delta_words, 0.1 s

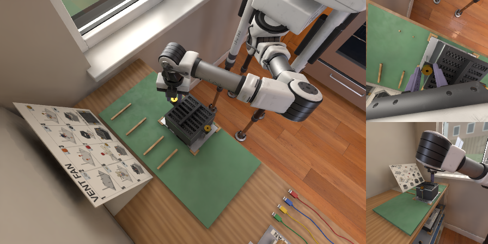R -22 670 387, 0 100 -1, 99 0 -15, 31. Base. Camera 1625, 2 92 40, 100 -2 0

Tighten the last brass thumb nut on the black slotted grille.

R right 0 ccw 30 B500500500
